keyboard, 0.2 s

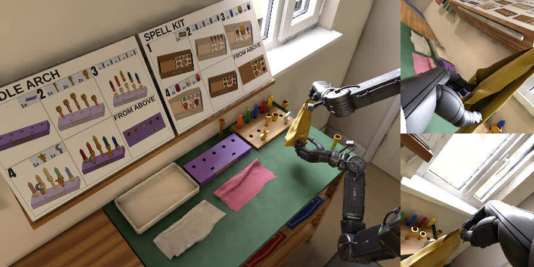R 401 760 910, -2 90 43, -4 -43 90, 0, tips 11 39 103, 19 43 106, 3 41 107, -11 38 102, -24 40 92. L 406 948 877, -43 3 90, 90 0 43, 40, tips 12 -13 105, 18 -65 105, 3 -66 105, -11 -66 102, -24 -67 92. Base. Camera 1091, 0 72 70, 100 0 0

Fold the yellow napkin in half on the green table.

L> a2 w3 x9 thumb 1 -8 -1 index 0 4 -1 middle 0 2 -1 ring 0 6 0 little 0 5 0
